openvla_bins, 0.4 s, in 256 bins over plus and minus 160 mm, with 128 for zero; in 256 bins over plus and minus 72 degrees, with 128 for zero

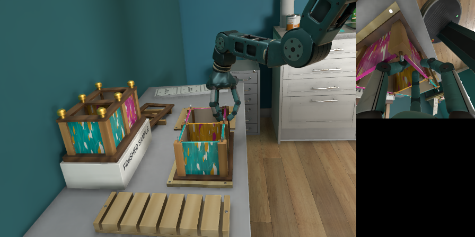R 150 -7 980, 6 100 3, 29 1 -96, 25, tips 0 -21 153, 18 10 152, -18 10 152. Base. Camera 525, -11 -91 -40

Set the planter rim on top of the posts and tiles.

125 97 115 137 128 126 54 128 124 128 131 130 128 124 131 128 128 128 128
